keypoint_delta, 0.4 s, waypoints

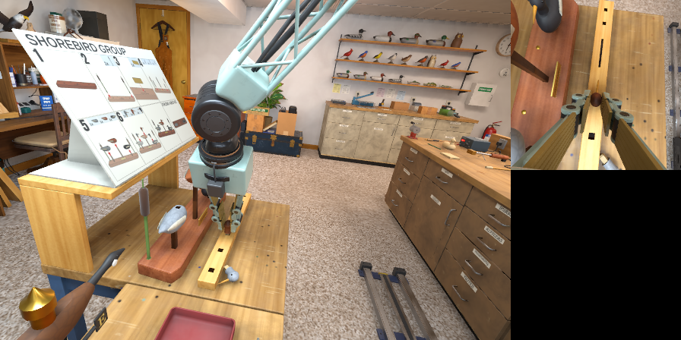R -39 389 580, 6 93 36, 98 0 -18, 21. Camera 1254, 3 37 93, 100 -9 0

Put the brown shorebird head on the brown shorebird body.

R457359533519501497478500505
